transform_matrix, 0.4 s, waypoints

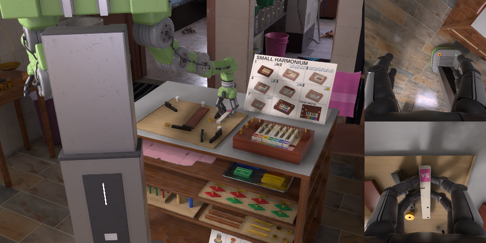R 532 -521 802, 0 0 -100, -52 -85 0, 18, tips 19 -17 146, 18 17 146, -18 17 146, -18 -16 146. L 398 349 1011, 0 0 -100, 0 -100 0, 126, tips 18 74 147, 18 -74 147, -18 -74 147, -18 74 147. Base. Camera -1350 -281 1715, 89 0 -45, -2 -100 -4
right matrix: 0.852 -0.524 0.000 0.532 -0.524 -0.852 0.002 -0.521 -0.001 -0.002 -1.000 0.802; gripper: 0.018; thumb: 0.019 -0.017 0.146; index: 0.018 0.017 0.146; middle: -0.018 0.017 0.146; ring: -0.018 -0.016 0.146
left matrix: 1.000 -0.001 -0.001 0.398 -0.001 -1.000 0.002 0.349 -0.001 -0.002 -1.000 1.011; gripper: 0.126; thumb: 0.018 0.074 0.147; index: 0.018 -0.074 0.147; middle: -0.018 -0.074 0.147; ring: -0.018 0.074 0.147
base: 0.000 0.000 0.000

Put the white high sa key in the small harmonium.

right matrix: 0.852 -0.524 0.000 0.532 -0.524 -0.852 0.003 -0.521 -0.001 -0.002 -1.000 0.819; gripper: 0.002; thumb: 0.019 -0.004 0.141; index: 0.018 -0.001 0.139; middle: -0.018 0.000 0.139; ring: -0.018 0.001 0.139
left matrix: 1.000 -0.001 0.000 0.398 -0.001 -1.000 0.001 0.348 0.000 -0.001 -1.000 1.011
